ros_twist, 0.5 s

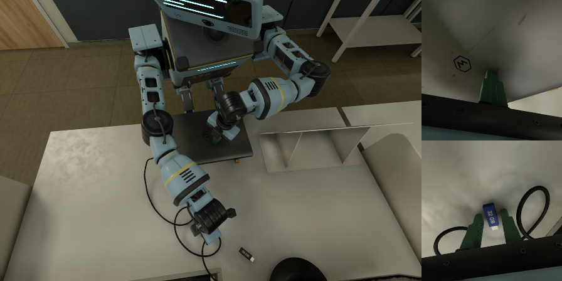R 727 -250 14, 4 -17 -99, 98 22 0, 31. L 446 -95 96, -3 -21 -98, 85 51 -13, 0. Base. Camera 782 -249 774, -44 17 -88, 33 94 2

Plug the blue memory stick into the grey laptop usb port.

right_twist: {linear: {x: 0.000, y: 0.000, z: 0.022}, angular: {x: 0.00, y: 0.00, z: 0.00}}
right_gripper: {position: 0.000}
left_twist: {linear: {x: 0.000, y: 0.000, z: 0.000}, angular: {x: 0.00, y: 0.00, z: 0.00}}
left_gripper: {position: 0.000}
cmd_vel: {linear: {x: 0.000, y: 0.000}, angular: {z: 0.000}}
